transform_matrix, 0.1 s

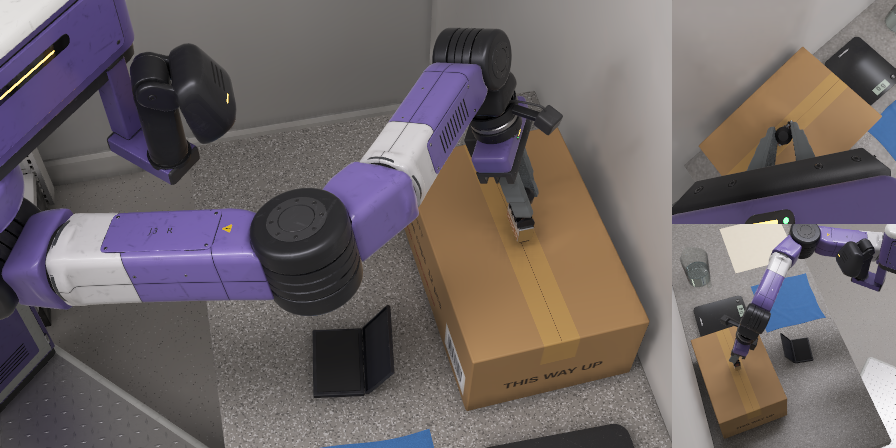R 732 530 1150, 33 10 -94, 28 -96 0, 25. Camera 1047 -293 2317, -35 45 -82, 82 57 -4
matrix: 0.900 0.285 0.331 0.732 0.268 -0.959 0.097 0.530 0.345 0.002 -0.939 1.150; gripper: 0.025

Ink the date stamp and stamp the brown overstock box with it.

matrix: 0.900 0.285 0.331 0.732 0.268 -0.959 0.097 0.531 0.345 0.002 -0.939 1.139; gripper: 0.000
